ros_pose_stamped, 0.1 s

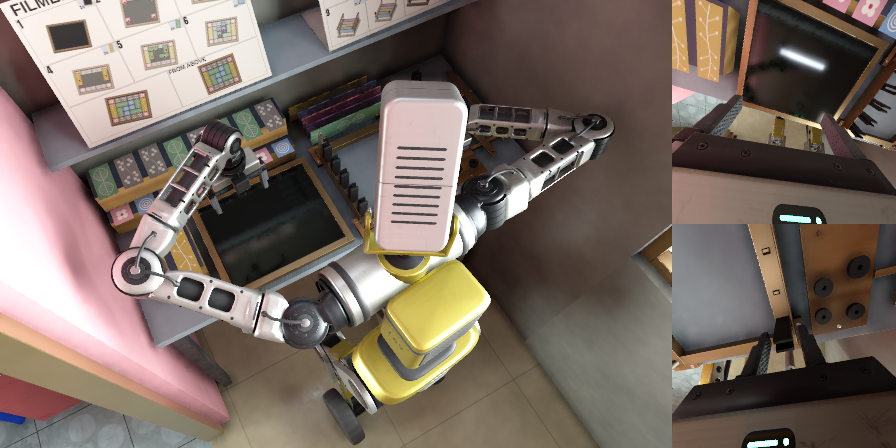R 272 -343 897, 1 0 -100, -10 -99 0, 38. L 403 167 1053, 0 0 -100, 0 -100 0, 110. Base. Camera -214 311 2049, 39 -25 -89, -56 -83 -1
right_pose: {position: {x: 0.2715, y: -0.3435, z: 0.8967}, orientation: {x: 0.999, y: -0.053, z: 0.006, w: 0.001}}
right_gripper: {position: 0.0384}
left_pose: {position: {x: 0.4031, y: 0.1672, z: 1.0532}, orientation: {x: 1.000, y: 0.000, z: 0.000, w: 0.000}}
left_gripper: {position: 0.1100}
base: {forward: 0.0000, left: 0.0000, turn_left: 0.000}

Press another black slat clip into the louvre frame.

right_pose: {position: {x: 0.2722, y: -0.3440, z: 0.9234}, orientation: {x: 0.999, y: -0.052, z: 0.007, w: 0.001}}
left_pose: {position: {x: 0.4032, y: 0.1671, z: 1.0532}, orientation: {x: 1.000, y: 0.001, z: 0.000, w: 0.000}}
base: {forward: 0.0000, left: -0.0001, turn_left: 0.000}
